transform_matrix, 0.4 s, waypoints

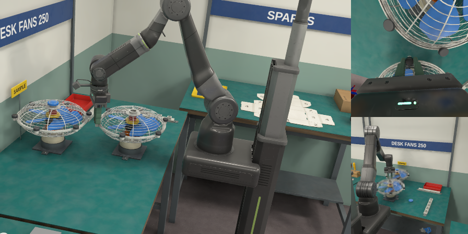R 536 72 154, 0 0 -100, 49 -87 0, 21. Base. Camera 60 1593 865, 10 -92 -39, -98 -16 12
matrix: 0.874 0.486 0.004 0.536 0.486 -0.874 0.002 0.072 0.005 0.000 -1.000 0.154; gripper: 0.021
base: 0.000 0.000 0.000

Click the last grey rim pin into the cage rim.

matrix: 0.874 0.485 -0.006 0.535 0.485 -0.874 -0.001 0.072 -0.005 -0.002 -1.000 0.145; gripper: 0.000
